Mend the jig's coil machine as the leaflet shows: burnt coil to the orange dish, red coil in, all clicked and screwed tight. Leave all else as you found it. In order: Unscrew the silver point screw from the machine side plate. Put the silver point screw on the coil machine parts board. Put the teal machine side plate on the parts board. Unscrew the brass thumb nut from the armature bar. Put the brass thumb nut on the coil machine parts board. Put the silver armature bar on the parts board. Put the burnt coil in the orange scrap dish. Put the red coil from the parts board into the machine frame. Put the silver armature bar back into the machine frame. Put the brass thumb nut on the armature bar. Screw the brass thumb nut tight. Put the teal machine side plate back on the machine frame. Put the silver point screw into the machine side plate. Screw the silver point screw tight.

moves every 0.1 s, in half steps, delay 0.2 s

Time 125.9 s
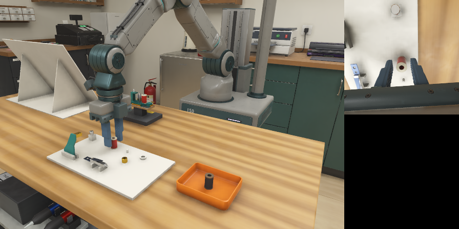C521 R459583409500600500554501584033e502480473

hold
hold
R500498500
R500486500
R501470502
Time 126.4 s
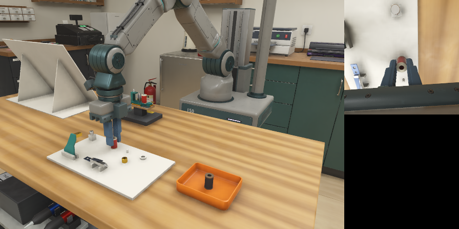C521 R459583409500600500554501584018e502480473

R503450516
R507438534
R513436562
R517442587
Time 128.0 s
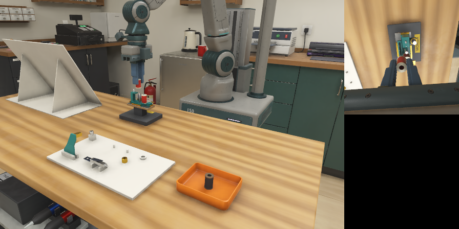C521 R470554470499600499554501584018e532450514

hold
hold
R500500500
hold
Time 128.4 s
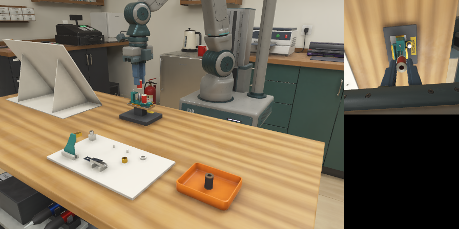C521 R470555471499600500554501584018e532450514

R500502500
R500512500
R500524500
R500526500
R500520500
R500514500
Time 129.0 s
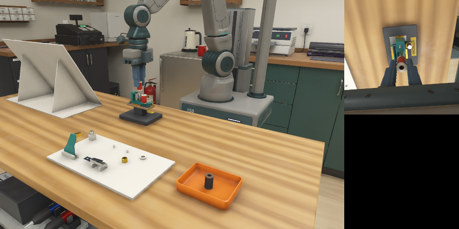C521 R470558471499600500554501584018e531450514

R500512500
R500508500
hold
hold
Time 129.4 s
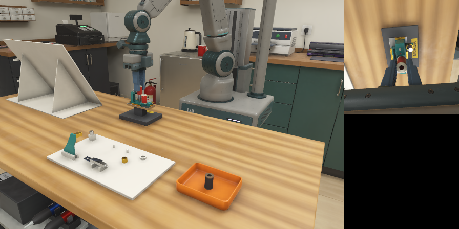C521 R470562471499600500554501584018e529451512

R500510500
R500518500
R500524500
R500524500
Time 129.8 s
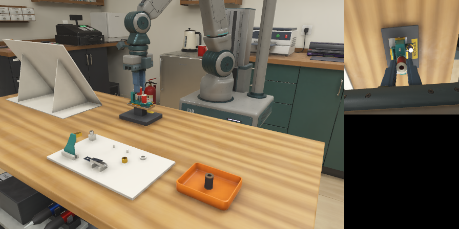C521 R470563471499600500554501584018e528451512

R500520500
R500514500
R500508500
R502502499500500500512
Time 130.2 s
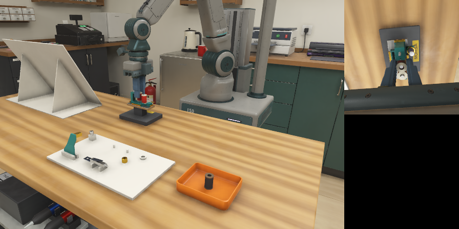C521 R470568471499600500554501584018e525452511

hold
hold
hold
R498498501
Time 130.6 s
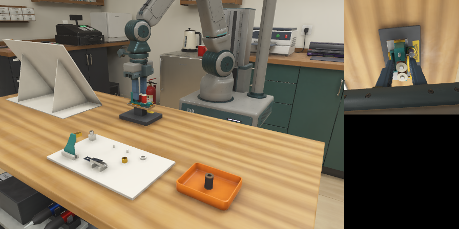C521 R470568471499600500554501584030e525452510

R500486500
R500472500500500500496
R500458500
R498452496
R496456476
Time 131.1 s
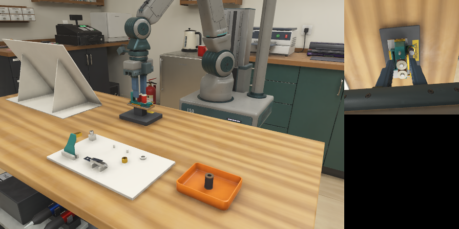C521 R470566471499600500554501584026e527452511

R491466451
R484482424
R481496403
R480508391
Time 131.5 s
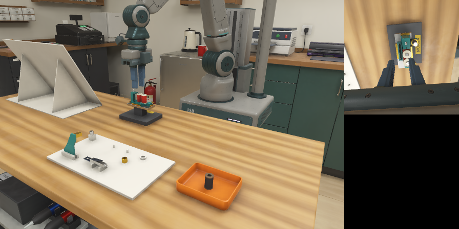C521 R469556466499600500554501584026e529451512

R480514391
R478516392
R478518392
R480522391
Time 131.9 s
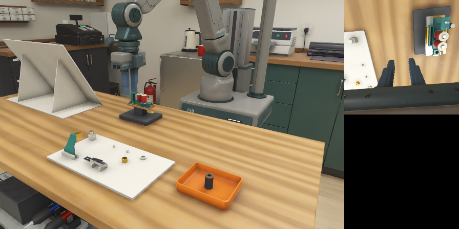C521 R465558441500600500554500584026e516459497

R480526393
R479528393
R479530395
R479532395
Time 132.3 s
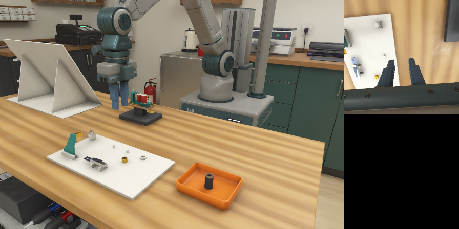C521 R461562421500600500554500584026e509467485

R479532395
R480536402
R482538412
R488534440
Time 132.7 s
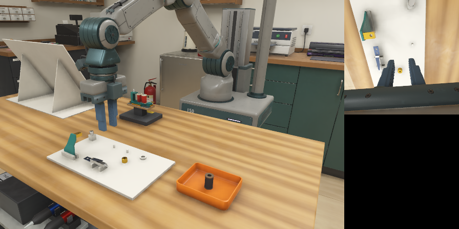C521 R457568398500600500554500584026e502482469

R493526466
R496512486
R498506495
hold
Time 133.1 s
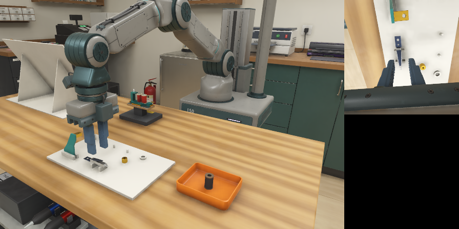C521 R455575384500600500554500584026e499498458

hold
hold
R501510502500502500500
R501520502
R498526501
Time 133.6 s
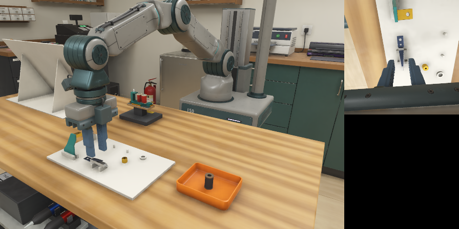C521 R455576384500600500554501584026e499499458

R498524501
R500522500
R500518500
R500512500
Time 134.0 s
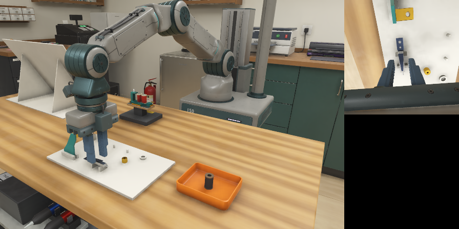C521 R455581384500600500555500584026e499500457

hold
hold
R500498500500500500474
hold
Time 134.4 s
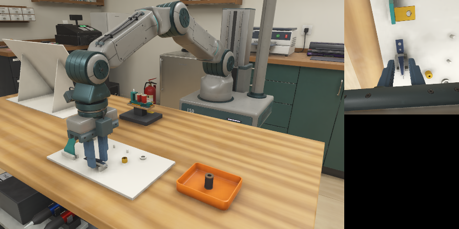C521 R455584384500600500555500584026e498501457

hold
hold
R500498500
R501486502
R502472505
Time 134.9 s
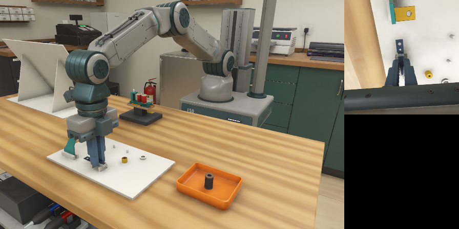C521 R455583384500600500555500584008e498501457

R509456529
R514448555
R518446580
R519452592
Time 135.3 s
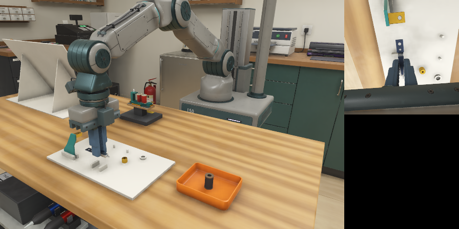C521 R456577388499600500555501584008e499496459

R522460598
R523464601
R524466603e539430568
R522468604
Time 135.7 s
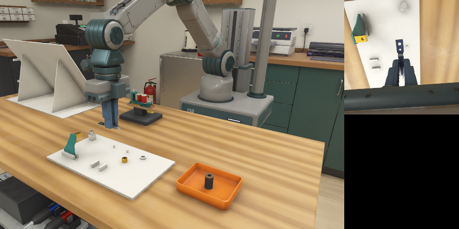C521 R460567407499600499555501584008e504477474

R524472603
R522474604
R524476603
R525478605
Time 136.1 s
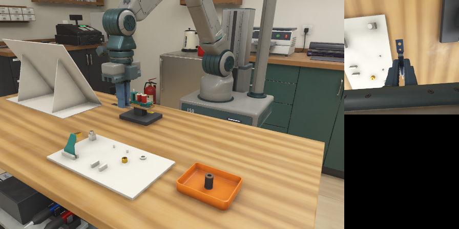C521 R464561430499600499555501584008e513463490

R525480605
R524482603
R522490598502498499500
R520496588
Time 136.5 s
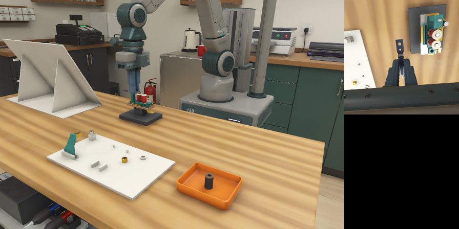C521 R469556452499600499555501584008e523454504

R514504561
R508508533
R502508514
hold
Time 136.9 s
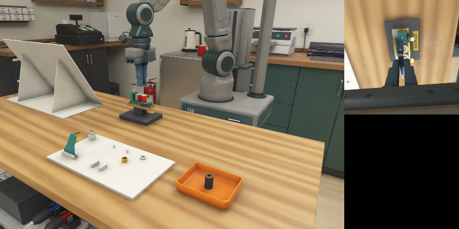C521 R473556468499600500554501584008e532450513

R499500503
hold
R500500500
hold
R500502500
R498510501
R498518501499500498500
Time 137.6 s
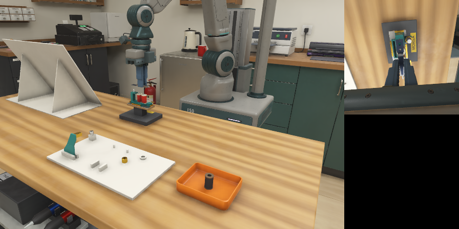C521 R473557469499600500554500584008e533450514

R498518501
R498516501
R500514500
R500514500
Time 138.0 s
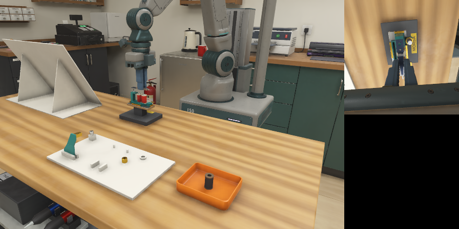C521 R473560469500600500554500584008e531450513

R500512500
R500510500
hold
R500502500
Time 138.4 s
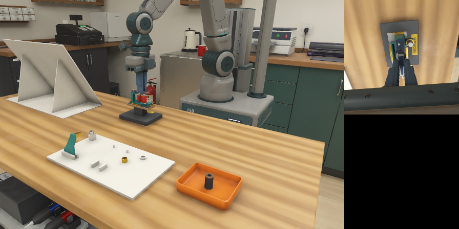C521 R472563470500600500554500584008e529451512

hold
hold
R500502500500500500513
hold
hold
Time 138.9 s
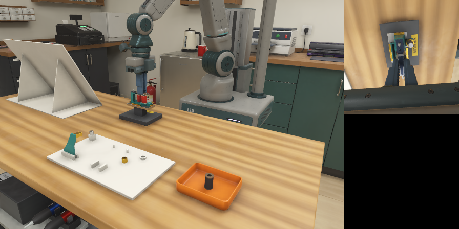C521 R472563470500600500554500584021e529451512

hold
R500492500
R500480500
R499468494500500500504
R499462483498498501500
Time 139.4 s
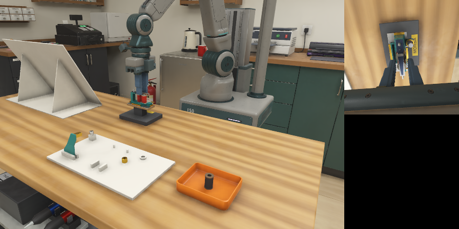C521 R472563470500600500554500584021e529451512

R497470460500496500500
R497484429500492500500
R495502406500490500500
R494512398500490500500
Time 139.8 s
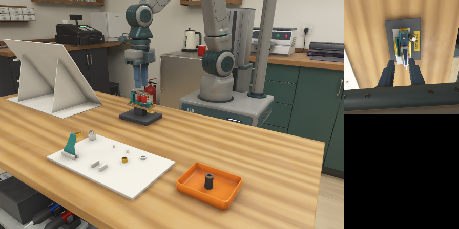C521 R472556466500600499553501585025e531450512

R493518396500490500500
R493524396500488500500
R495526397498488501500
R495528397498490501500
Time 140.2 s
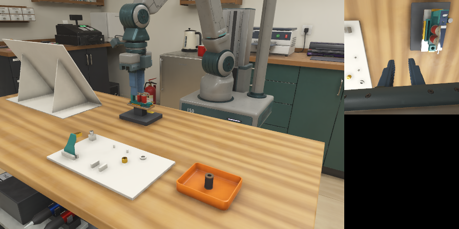C521 R471559442500600500545500589025e519457498

R494532398498490501500
R492534398500490500500
R493536400500490500500
R495538401498490501500
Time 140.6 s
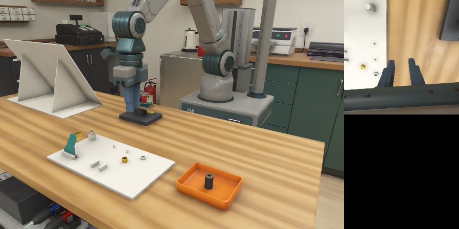C521 R471564422500600500539500592025e513464488

R495542406498490501500
R496542412498490501500
R496540432498492501500
R496530458
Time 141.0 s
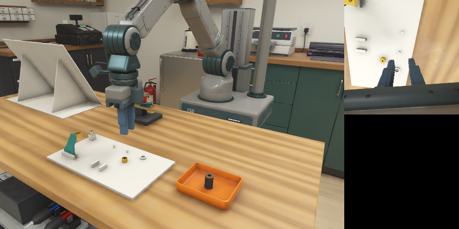C521 R470572401500600500532500595025e507476472

R498518481498498501500
R499508494
hold
R500500500
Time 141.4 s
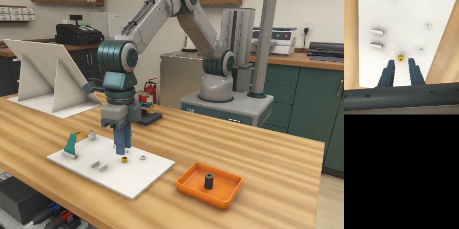C521 R469579391500600500528500596025e504485464

hold
hold
R500514500
R500526500
R500532500
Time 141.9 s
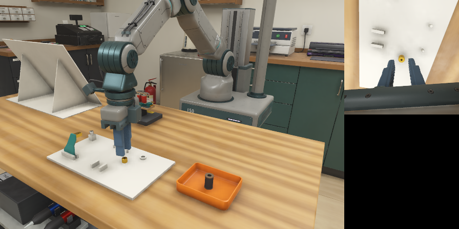C521 R469580391500600499528501596025e504486464

R500526500
R500514500
hold
hold
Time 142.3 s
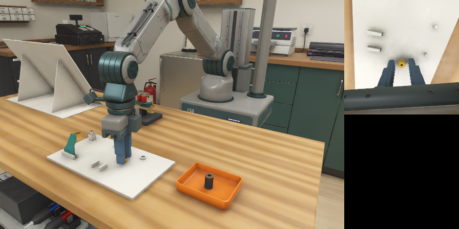C521 R469586390500600499528501596025e503488463

R500500500500500500474
hold
hold
hold
R501492502
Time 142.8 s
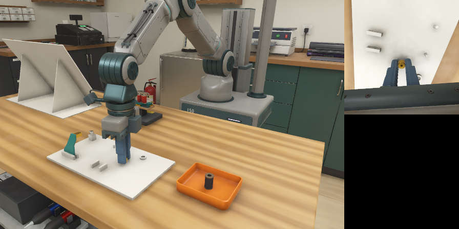C521 R469586390500600499528501596012e503488463

R501478502
R500462515500498500500
R498448540500496500500
R496440565500494500500
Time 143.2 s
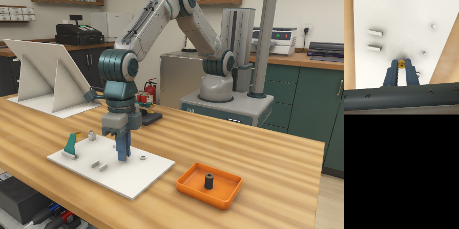C521 R470583391500600499528501596012e504487463

R496442583502494499500
R496448594502492499500
R496454598502492499500
R495456601500492500500
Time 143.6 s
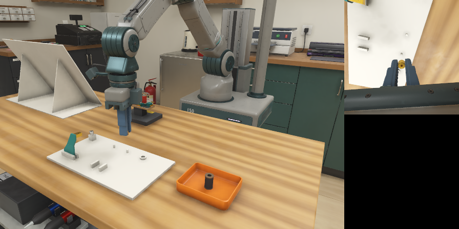C521 R468570408500600499523501597012e507472478

R496460603502492499500
R496464603502492499500
R496466603502492499500
R496468603500492500500
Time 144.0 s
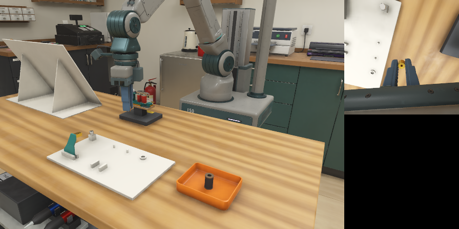C521 R467562427500600499518501598012e511463490

R496470605500490500500
R496474605502490499500
R495478605502492499500
R495486601502492499500
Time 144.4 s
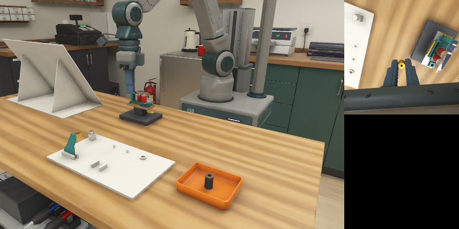C521 R466555449499600499511501599012e519455505

R495496596502492499500
R497506576500494500500
R498514545
R500514520
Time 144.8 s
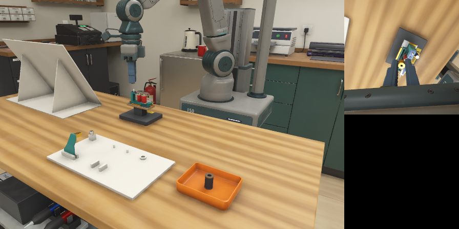C521 R464553471500600500505500600012e527451514

R499510507
hold
hold
hold
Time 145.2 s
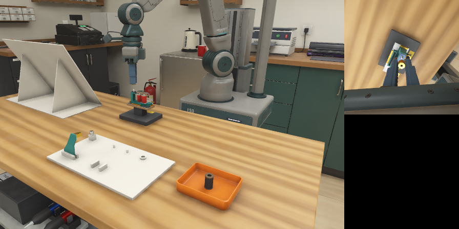C521 R464556475499600499505501600012e528451516

R498512501
R498522501
R498524501
R500518500500498500500
R500514500
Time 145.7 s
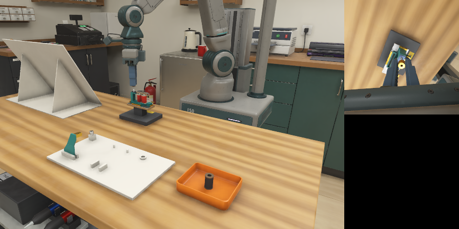C521 R464558475500600499505501600012e527451515

R499512498
hold
R500502500
hold
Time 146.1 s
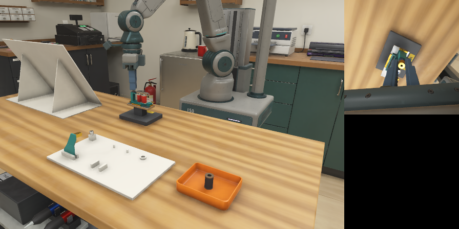C521 R464561475500600499504501600012e525452514

hold
R500502500500538500500
R500502500500578500500
R500502500500604500500
R500502500500616500500
